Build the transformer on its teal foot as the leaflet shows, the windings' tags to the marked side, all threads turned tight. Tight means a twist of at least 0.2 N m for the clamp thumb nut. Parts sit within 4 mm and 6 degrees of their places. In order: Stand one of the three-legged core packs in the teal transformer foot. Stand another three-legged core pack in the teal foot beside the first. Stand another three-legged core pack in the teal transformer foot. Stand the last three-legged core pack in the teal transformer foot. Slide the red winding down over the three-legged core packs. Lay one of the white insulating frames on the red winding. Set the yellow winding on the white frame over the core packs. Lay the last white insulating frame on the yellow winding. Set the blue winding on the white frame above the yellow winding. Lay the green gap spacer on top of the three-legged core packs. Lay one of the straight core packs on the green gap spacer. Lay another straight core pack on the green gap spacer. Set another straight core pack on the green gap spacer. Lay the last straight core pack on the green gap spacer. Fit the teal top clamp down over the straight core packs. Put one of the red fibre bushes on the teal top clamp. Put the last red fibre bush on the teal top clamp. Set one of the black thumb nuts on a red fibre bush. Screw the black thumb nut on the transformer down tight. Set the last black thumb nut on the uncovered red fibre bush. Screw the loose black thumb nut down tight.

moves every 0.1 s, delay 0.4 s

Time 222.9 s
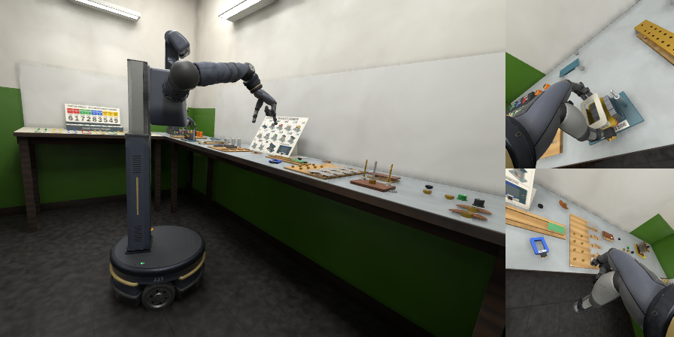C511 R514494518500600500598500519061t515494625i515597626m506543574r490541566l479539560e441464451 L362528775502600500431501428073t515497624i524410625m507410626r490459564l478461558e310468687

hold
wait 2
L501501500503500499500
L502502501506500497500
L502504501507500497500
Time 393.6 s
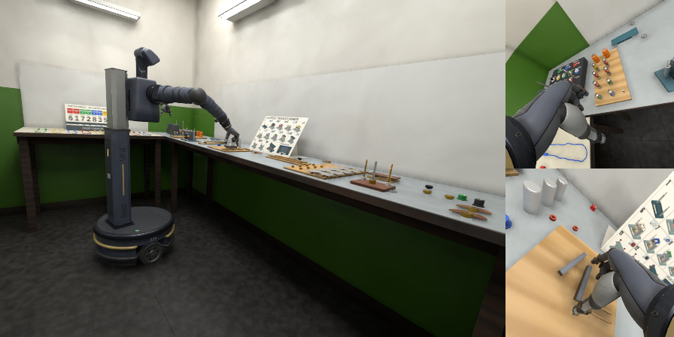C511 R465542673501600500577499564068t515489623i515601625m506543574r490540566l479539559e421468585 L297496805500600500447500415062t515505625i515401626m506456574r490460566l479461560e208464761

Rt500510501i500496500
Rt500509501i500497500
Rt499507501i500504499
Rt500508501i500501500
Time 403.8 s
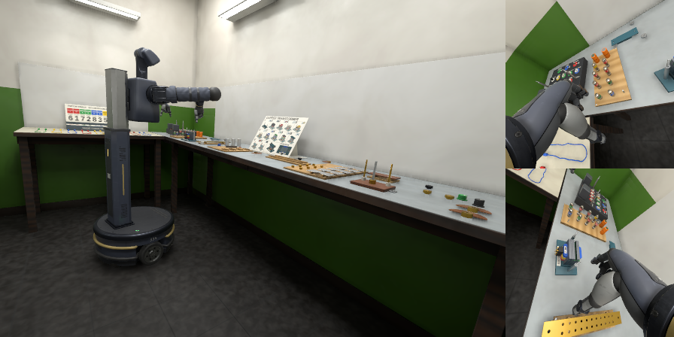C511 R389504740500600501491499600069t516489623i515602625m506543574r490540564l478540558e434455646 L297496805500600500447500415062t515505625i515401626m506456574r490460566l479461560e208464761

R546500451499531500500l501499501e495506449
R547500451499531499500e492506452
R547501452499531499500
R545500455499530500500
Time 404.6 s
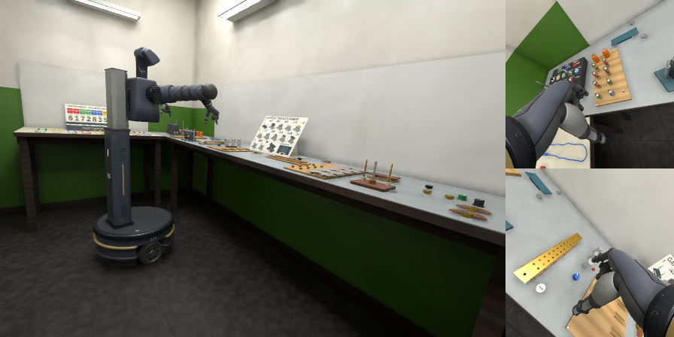C511 R426504701500600502569499572070t516489623i515605624m506543574r490540566l479539560e430459602 L297496805500600500447500415062t515505625i515401626m506456574r490460566l479461560e208464761

R509500492499506500500
R503500497
hold
hold
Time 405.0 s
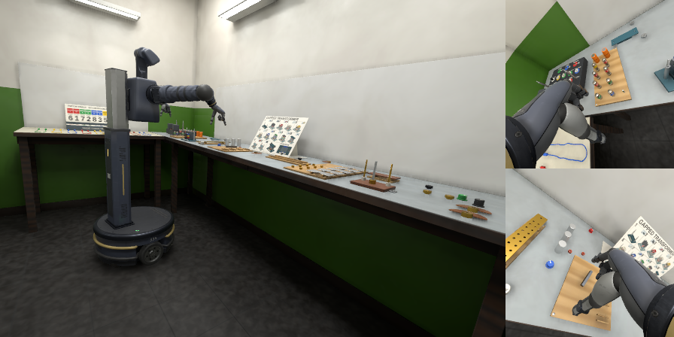C511 R439504687500600501587500548070t516489623i515605624m506543574r490540566l479539560e427461594 L297496805500600500447500415062t515505625i515401626m506456574r490460566l479461560e208464761

R500500500
B504500497
B516500488
B532499476
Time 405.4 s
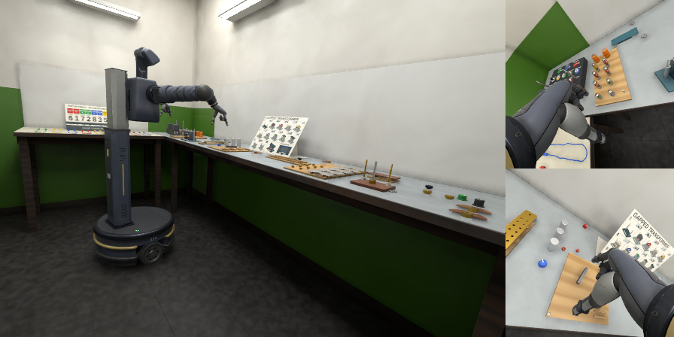C511 R440504687500600500589500546070t516489623i515605624m506543574r490540566l479539560e427461594 L297496805500600500447500415062t515505625i515401626m506456574r490460566l479461560e208464761

B545499466
R505503503 L506503504 B552498463
B551498464
B543499469
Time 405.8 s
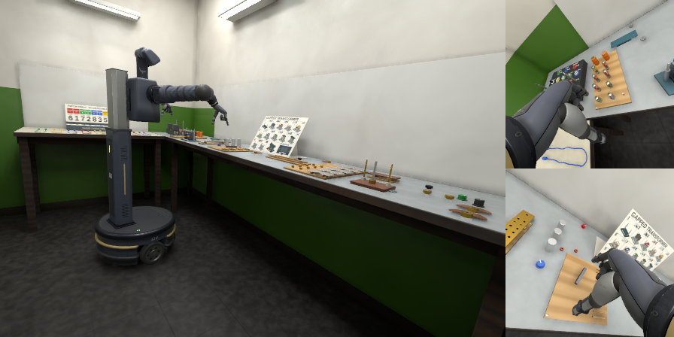C511 R444503686501600501590499543070t516489623i515605624m506543574r490540566l479539560e429461595 L305496809501600500445501417062t515505625i515401626m506456574r490460566l479461560e216464769

B529499480
B513500490
R496498499
L496498498
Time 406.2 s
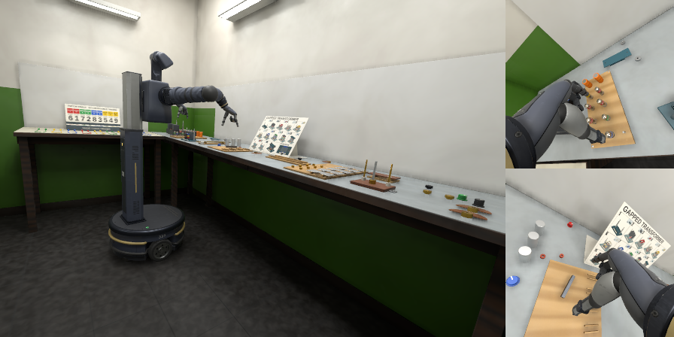C511 R464504687500600500594500533070t516489623i515605624m506543574r490540566l479539560e436461596 L340497825500600500436499424062t515505625i515401626m506456574r490460566l479461560e243464793

hold
hold
hold
hold
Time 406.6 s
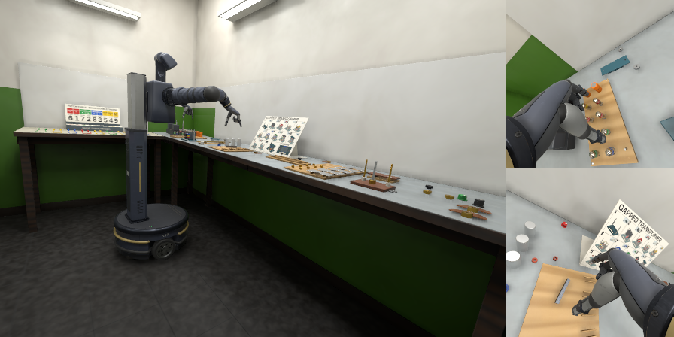C511 R464503686500600500595500532070t516489623i515605624m506543574r490540566l479539560e438461597 L342496825500600500435500424062t515505625i515401626m506456574r490460566l479461560e247464796

hold
R498507500
R498517501500500499500
R498533501
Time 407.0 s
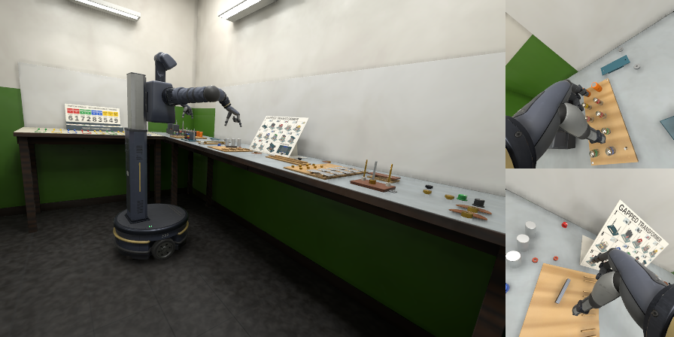C511 R464504686500600500595500532070t516489623i515605624m506543574r490540566l479539560e438461597 L342496825500600500435500424062t515505625i515401626m506456574r490460566l479461560e247464796

R499547500
R499554499
R500552500
R500539500
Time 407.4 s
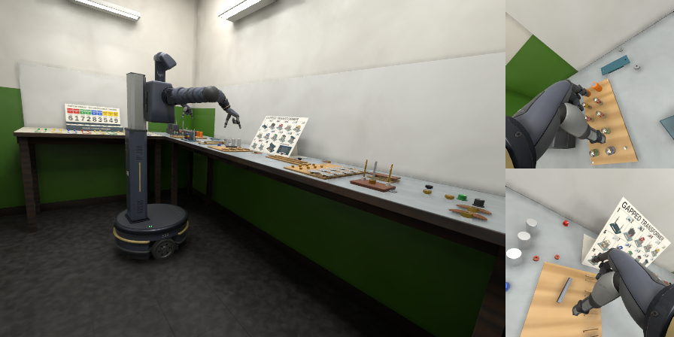C511 R464511687501600500595499532070t516489623i515605624m506543574r490540566l479539560e438463597 L342496825500600500435500424062t515505625i515401626m506456574r490460566l479461560e247464796

R500524500
R500511500
hold
hold
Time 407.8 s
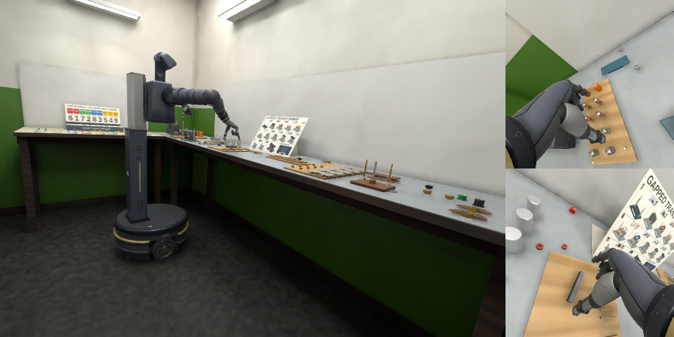C511 R464532686501600500595499532070t516489623i515605624m506543574r490540566l479539560e439467599 L342496825500600500435500424062t515505625i515401626m506456574r490460566l479461560e247464796

hold
hold
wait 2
R500507498501500500500
R501514497
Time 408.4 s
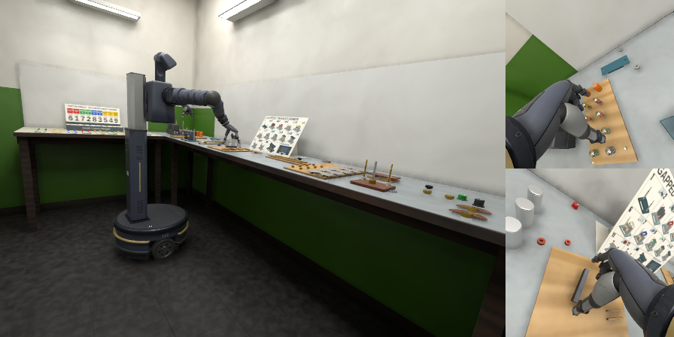C511 R464535686501600500595499532070t516489623i515605624m506543574r490540566l479539560e439468599 L342496825500600500435500424062t515505625i515401626m506456574r490460566l479461560e247464796

R501518497
R500517499
R500511500e503498503
R500503500e501498502
Re500499500
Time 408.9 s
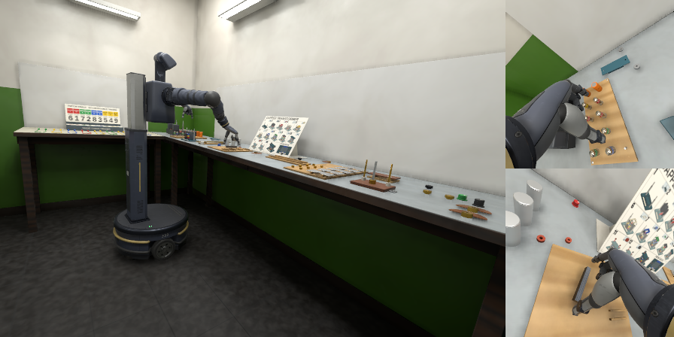C511 R464540686501600501595499532070t516489623i515605624m506543574r490540566l479539560e439469599 L342496825500600500435500424062t515505625i515401626m506456574r490460566l479461560e247464796

Rt500508501i500497501
Rt500509501i500496501
Ri500495501
Rt499506500i500493500
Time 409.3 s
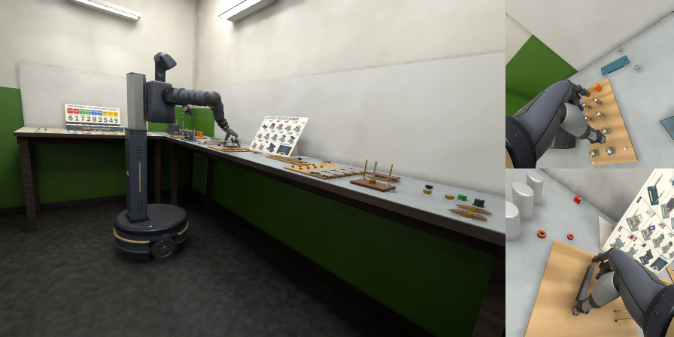C511 R464542686501600501595499532070t516489623i515605624m506543574r490540566l479539560e439469600 L342496825500600500435500424062t515505625i515401626m506456574r490460566l479461560e247464796

Rt499506500i499494500
Rt500506500i500494500
R500500500i500496501
Rt500510501i500489502m500500498r500500498l500500498
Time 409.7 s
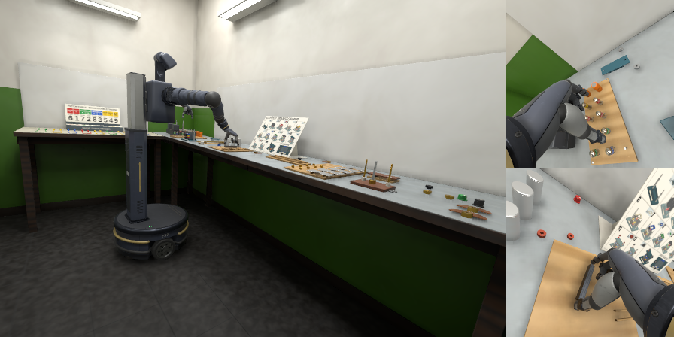C511 R464542686501600501595499532058t516498624i515598625m506543574r490540566l479539560e439469600 L342496825500600500435500424062t515505625i515401626m506456574r490460566l479461560e247464796

Rt500517501i501482502m500500497r500500497l500500497
Rt500519500i501480501m500500497l501500497
Rm500500497r500500497l501501497
Rt501519500m500500497r500500497
Rm500500497r500500497l500500498
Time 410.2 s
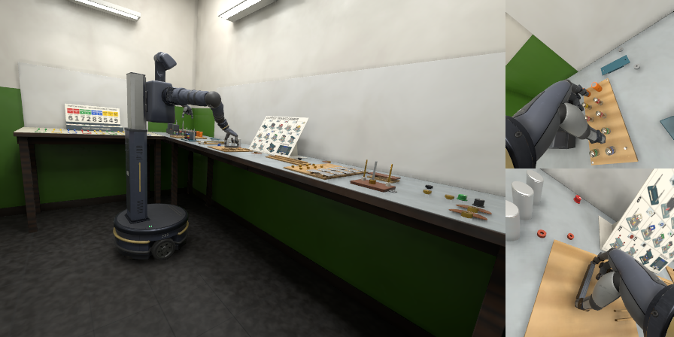C511 R464542686501600501595499532053t515501624i515595626m506543573r490540565l479539558e439469600 L342496825500600500435500424062t515505625i515401626m506456574r490460566l479461560e247464796

Rm500500497r500500497l500500498
hold
Rm500500497r500501497l500501498
R500498500
R500496500m500500497l500501498
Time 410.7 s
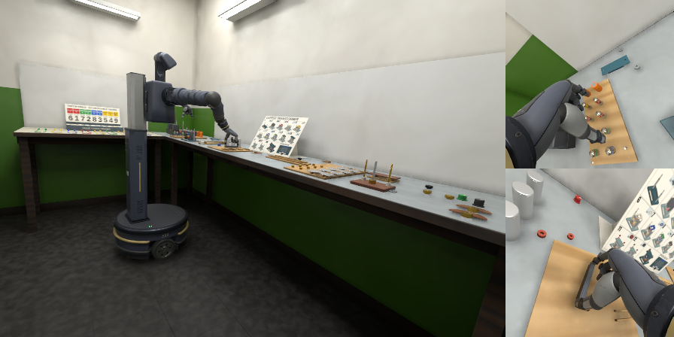C511 R464542686501600501595499532053t515501624i515594626m506543568r491540560l479539554e439469600 L342496825500600500435500424062t515505625i515401626m506456574r490460566l479461560e247464796

R500494500m500501498r499501498
R500491500
R500486500
R499480500m500501499r500502499l500501499
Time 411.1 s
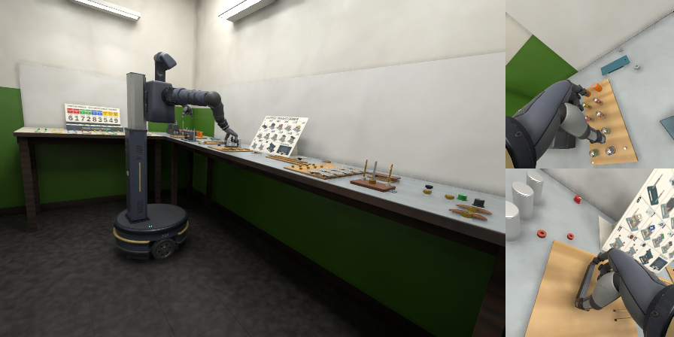C511 R464542685501600501595499532053t515501624i515594626m506543564r491541557l479541552e439469599 L342496825500600500435500424062t515505625i515401626m506456574r490460566l479461560e247464796

R499473500
R500466500
R498463502500498500500
R495463505500497500500
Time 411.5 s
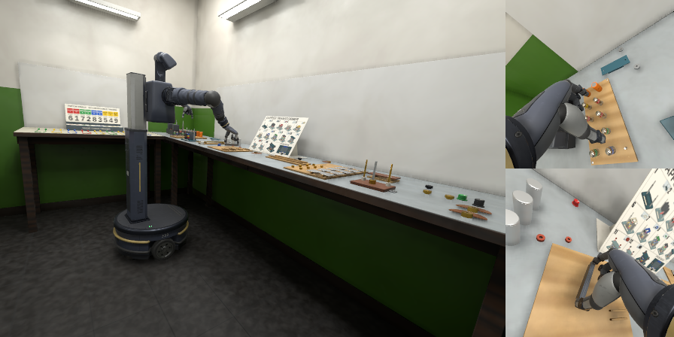C511 R464536686501600501595499532053t515501624i515594626m506545563r490542556l478541551e438468598 L342496825500600500435500424062t515505625i515401626m506456574r490460566l479461560e247464796

R489467510500494500500
R484472515500491500500
R479479520500488500500
R476486523500485500500e508493514
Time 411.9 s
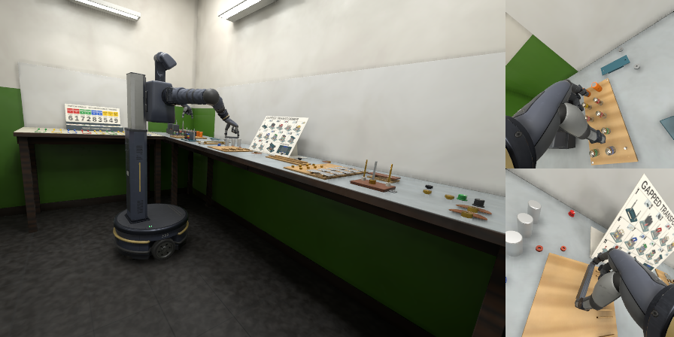C511 R462519687501600501594498535054t515501624i515594626m506545563r490543556l478542550e437465596 L342496825500600500435500424062t515505625i515401626m506456574r490460566l479461560e247464796

R474493525500484500500e510494516
R473498525500484500500e510495518
R472500525500484500500
R473500526500484500500
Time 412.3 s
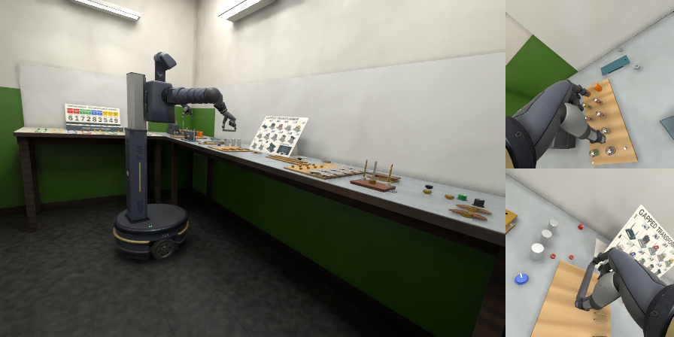C511 R455512695501600501587498550054t515501624i515594626m506545563r490543556l478542550e440463600 L342496825500600500435500424062t515505625i515401626m506456574r490460566l479461560e247464796

R473499526500484501500
R473500525500484501500
R473500526501484500500
R473500526501484500500e509496526
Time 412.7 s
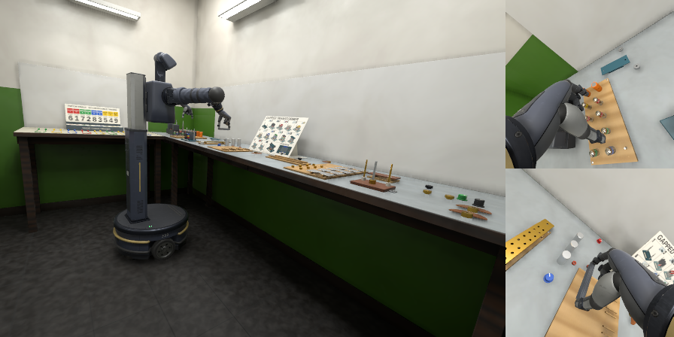C511 R443511706501600501572498569054t515501624i515594626m506545563r490543556l478542550e445461609 L342496825500600500435500424062t515505625i515401626m506456574r490460566l479461560e247464796

R473499526500484500500e509494527
R473499525500484500500e507495529
R473500525500484500500e506497530
R473500526500484500500e505496532
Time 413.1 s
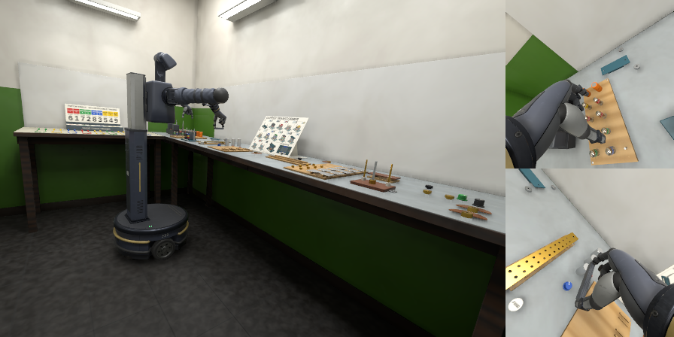C511 R430511718500600501551499586054t515501624i515594626m506545563r490543556l478542550e449460620 L342496825500600500435500424062t515505625i515401626m506456574r490460566l479461560e247464796

R473499526500484500500
R473499525500484501500
R473499525501484501500
R474499526501484500500
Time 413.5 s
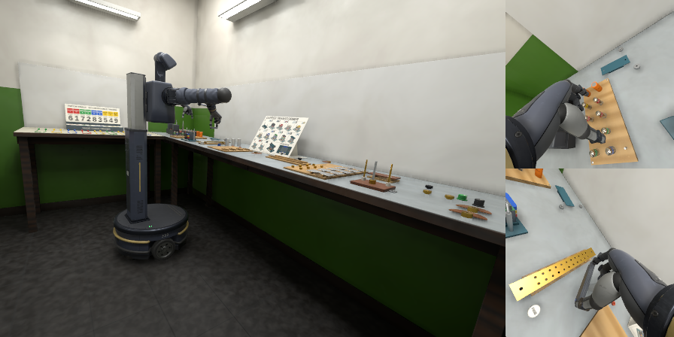C511 R418511730500600501529499596054t515501624i515594626m506545563r490543556l478542550e452458634 L342496825500600500435500424062t515505625i515401626m506456574r490460566l479461560e247464796

R474500526500484500500
R473500525500484501500e497498532
R473500525501484500500e495496532
R473499525501484500500
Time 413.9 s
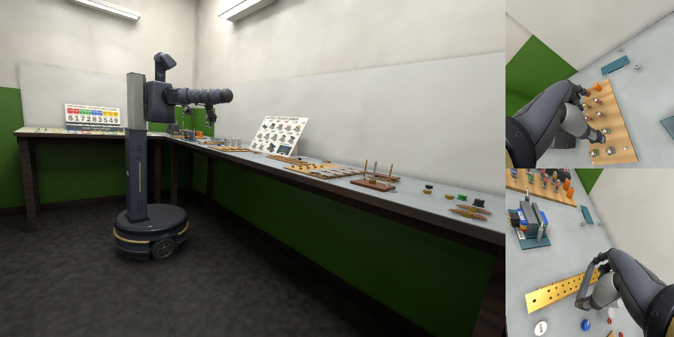C511 R409511739500600501509499600054t515501624i515594626m506545563r490543556l478542550e453458648 L342496825500600500435500424062t515505625i515401626m506456574r490460566l479461560e247464796

R473499525500484500500
R473499526500484500500
R473500526500484500500
R473500526501484501500
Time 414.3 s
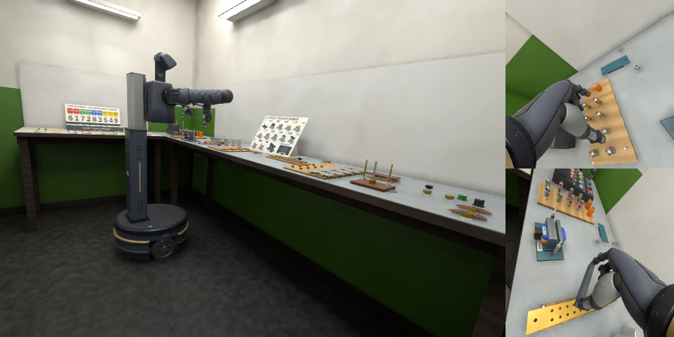C511 R397511751499600501485499599054t515501624i515594626m506545563r490543556l478542550e451457662 L342496825500600500435500424062t515505625i515401626m506456574r490460566l479461560e247464796

R473499525501484501500
R473499525500484500500
R473500525500484500500e481504534
R473501525500484500500e480506532
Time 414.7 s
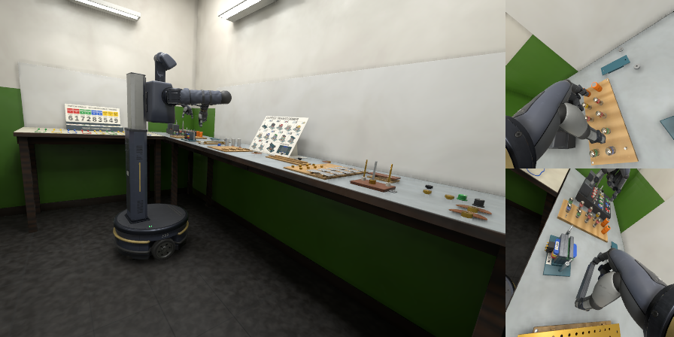C511 R384511763499600501459499591054t515501624i515594626m506545563r490543556l478542550e446458677 L342496825500600500435500424062t515505625i515401626m506456574r490460566l479461560e247464796

R474504524501485500500e480510529
R476507522501486500500e479513528
R484510516501491500500e485512519
R492511508500495500500e493509508
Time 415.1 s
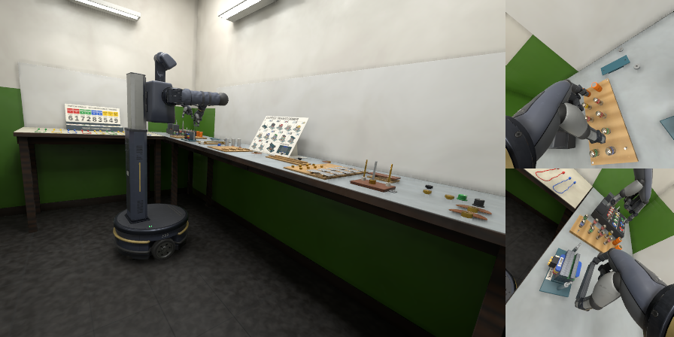C511 R374512773499600500440499580054t515501624i515594626m506545563r490543556l478542550e439461692 L342496825500600500435500424062t515505625i515401626m506456574r490460566l479461560e247464796

R498508502
hold
hold
hold
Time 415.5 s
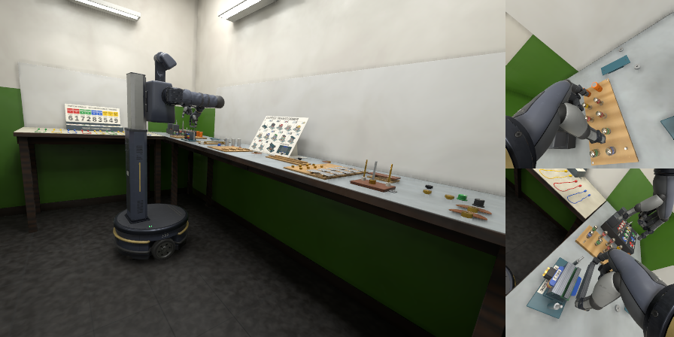C511 R366516780499600500429499570054t515501624i515594626m506545563r490543556l478542550e432465700 L342497825500600500435500424062t515505625i515401626m506456574r490460566l479461560e247464796

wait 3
R502502499
R503507499501500501500
R502516499
R501522499
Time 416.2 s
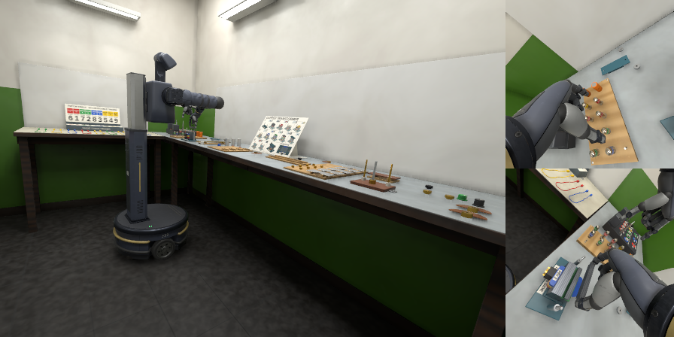C511 R366516780499600500429499570054t515501624i515594626m506545563r490543556l478542550e432466700 L342496825500600500435500424062t515505625i515401626m506456574r490460566l479461560e247464796

R500521499
R499516499
R498509498
R497503497
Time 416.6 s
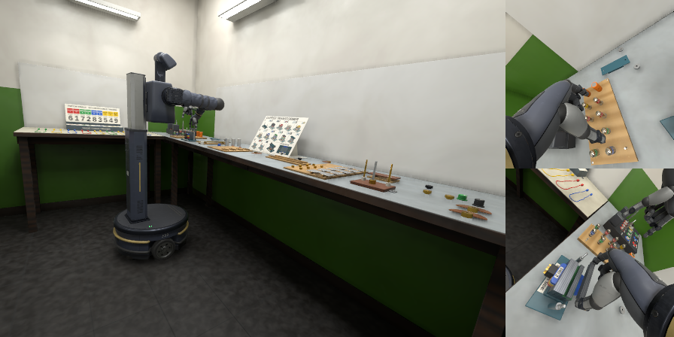C511 R367523780498600501429498570054t515501624i515594626m506545563r490543556l478542550e433470699 L342496825500600500435500424062t515505625i515401626m506456574r490460566l479461560e247464796

R497501496
R497500497
hold
hold
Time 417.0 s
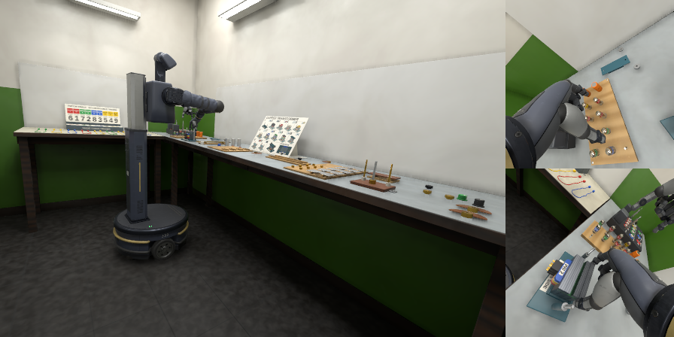C511 R366527779498600501429498570054t515501624i515594626m506545563r490543556l478542550e432473699 L342496825500600500435500424062t515505625i515401626m506456574r490460566l479461560e247464796

hold
R500499499
hold
R499500498
hold
R499500499
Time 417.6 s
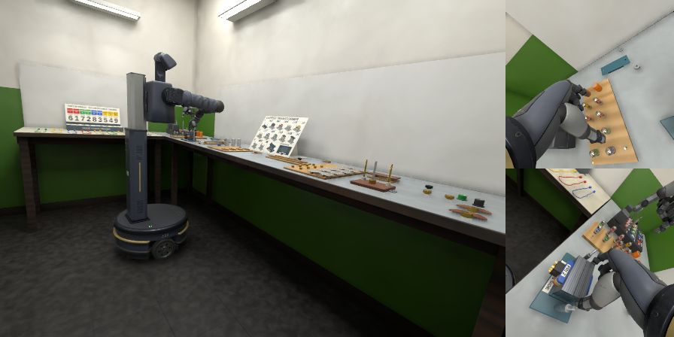C511 R366527779498600501429498570054t515501624i515594626m506545563r490543556l478542550e433473699 L342496825500600500435500424062t515505625i515401626m506456574r490460566l479461560e247464796

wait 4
Rt500510501i500491501
Rt501500500i500499500
Rt500499500i500501500
Rt500498500i500503500
Rt500497500i500504500
Rt500494500i500504500m500499503r500499502l500499501
Rt500496500i500502500m500499506r500496503l501498505
Rr500499505l500499504
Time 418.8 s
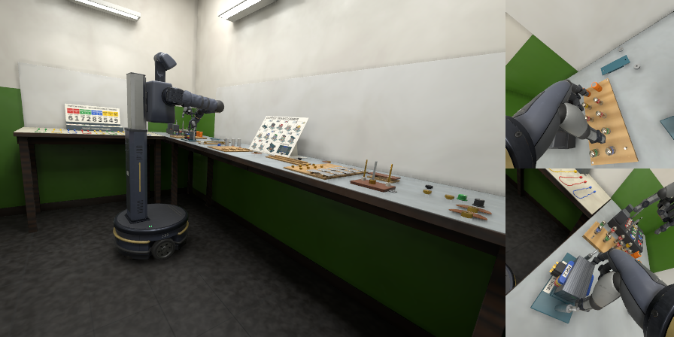C511 R365527778498600501429498570057t515499624i515596625m506545563r490543556l478542550e433473699 L342496825500600500435500424062t515505625i515401626m506456574r490460566l479461560e247464796

R500497500m500500506r500499504l501498504
R500490500m500500506r500501505l500499504
R500481499500501500500r500499505l501499504e502485499
R500472499500503500500l500500503
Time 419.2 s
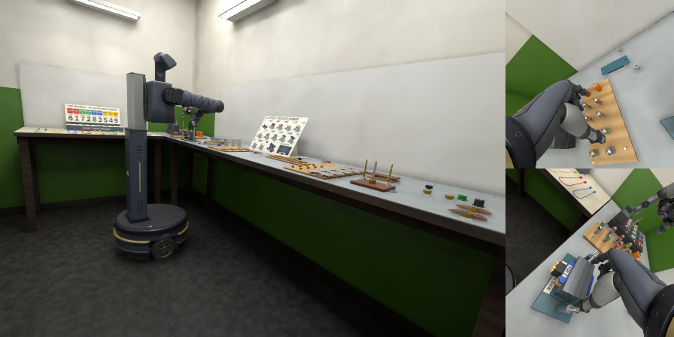C511 R365527778498600501429498570064t515493624i515600625m506544568r490540559l478540554e433473699 L342496825500600500435500424062t515505625i515401626m506456574r490460566l479461560e247464796

R499469499500509500500t500509500i500492500m500500501r500500503
R498474499500518500500t500513500i500488500r500500501l500500501
R498483498500525500500t500512500i500489500
R498492498500530500500t500502500i500499500
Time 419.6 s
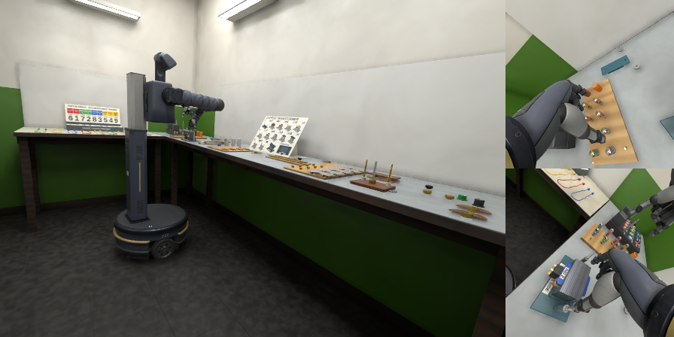C511 R365518778498600501432498573063t515494624i515600625m506544574r490540565l479539559e433467699 L342496825500600500435500424062t515505625i515401626m506456574r490460566l479461560e247464796

R498497498500532500500t501508500i501492500m500500499r500500499l500500499
R497499498500532500500t500503500i500499500m500500501r499500500l501500500e489484509
R497499498499533500500t500509500i500493500m500500499r500500499l500500499
R497500498499533500500t500499500i500501500m500500501r500500501l500500501e485500515
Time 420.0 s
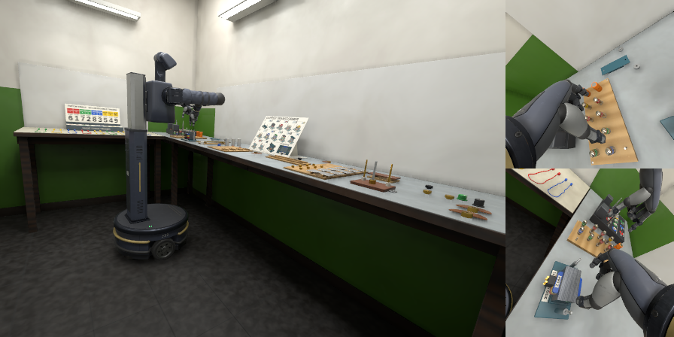C511 R365512778499600501458498591045t515506624i515588626m506544574r490540566l479539559e433457699 L342496825500600500435500424062t515505625i515401626m506456574r490460566l479461560e247464796

R497500498500532500500t500498500e484519518
R498500498500532500500e482522519
R498501498500533500500
R498504498500533500500
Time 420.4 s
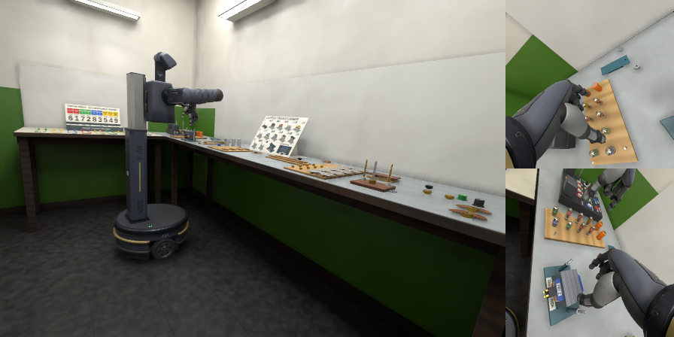C511 R364512777500600501505499600037t515512625i515583626m506544574r490540565l478539559e428453703 L342496825500600500435500424062t515505625i515401626m506456574r490460566l479461560e247464796

R497510498499529499500
R498518498499523499500
R499521499500516500500
R500520499500508500500e494523504 Le500499500
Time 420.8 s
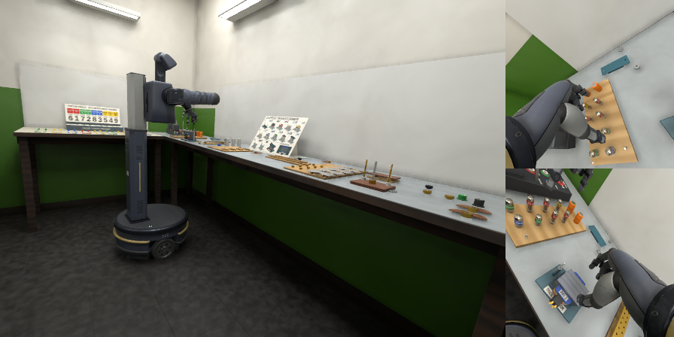C511 R363512776500600502551498586041t515509624i515585626m506544574r490540566l478539560e420459711 L342496825500600500435500424062t515505625i515401626m506456574r490460566l479461560e247464796

R500513500e498523501
R500506500
hold
hold
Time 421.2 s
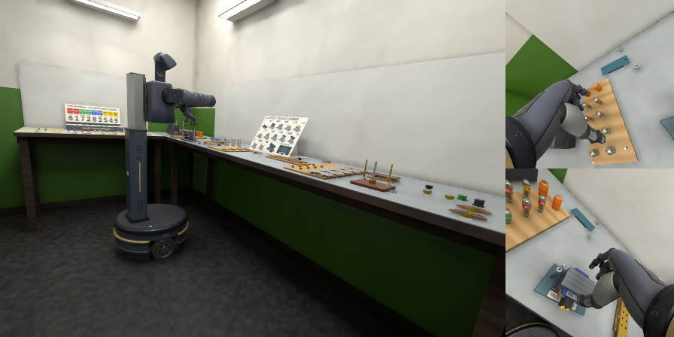C511 R362520776501600501571499571041t515509624i515585626m506544574r490540566l478539560e414466716 L342496825500600500435500424062t515505625i515401626m506456574r490460566l479461560e247464796

hold
hold
hold
hold
R501505500
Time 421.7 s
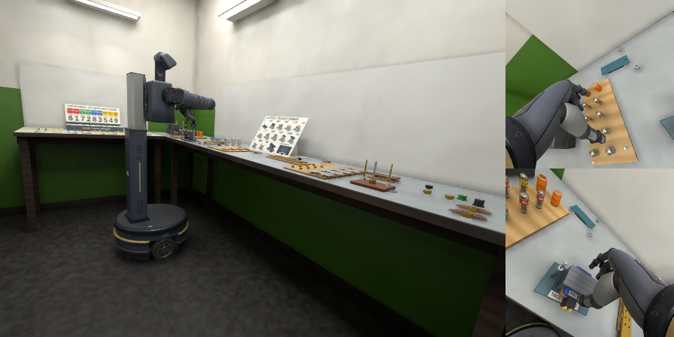C511 R362522776501600501570499571041t515509624i515585626m506544574r490540566l478539560e413469716 L342496825500600500435500424062t515505625i515401626m506456574r490460566l479461560e247464796

R501511500e502513498
R501514499e501518498
R501513499e500518498
R500508500
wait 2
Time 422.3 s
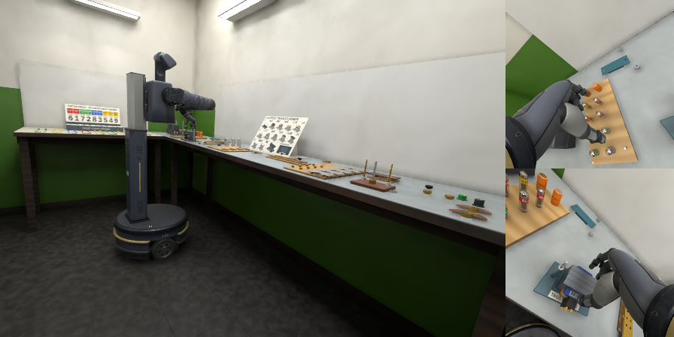C511 R363525776501600501570499571041t515509624i515585626m506544574r490540566l478539560e414473715 L342496825500600500435500424062t515505625i515401626m506456574r490460566l479461560e247464796

Rt500504500i500497500
Ri500491500
Rt500504500i500496500
Rt500504500i500496500
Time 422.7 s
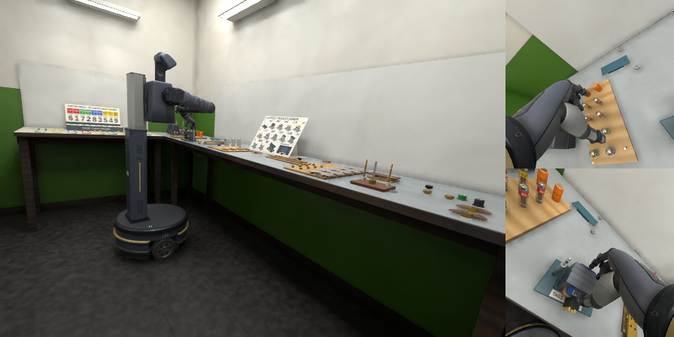C511 R363528776501600501570499571041t515509624i515585626m506544574r490540566l478539560e413476715 L342496825500600500435500424062t515505625i515401626m506456574r490460566l479461560e247464796

Ri500498500
Rt500503500
Rt500501500i500498500
Rt500506499i500494499m500500498r500500498l501500499
